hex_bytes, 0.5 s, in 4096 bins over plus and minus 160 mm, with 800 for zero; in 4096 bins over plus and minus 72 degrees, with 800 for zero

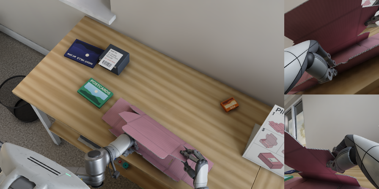R 207 1209 408, -55 31 77, 44 -69 58, 0, tips 17 43 134, 26 56 136, 7 57 134, -12 57 131. L 5 1272 461, 41 89 21, -55 42 -72, 0, tips 16 -36 133, 24 -48 134, 3 -50 132, -11 -50 130. Base. Camera 1323, 2 87 50, 100 -3 0

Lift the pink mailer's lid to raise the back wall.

7E791F81A8827C88CAFF48008008008008008008008008008008008007FA7CF81578C8077DDFFF8008008008008008008067EA819800800800800800800
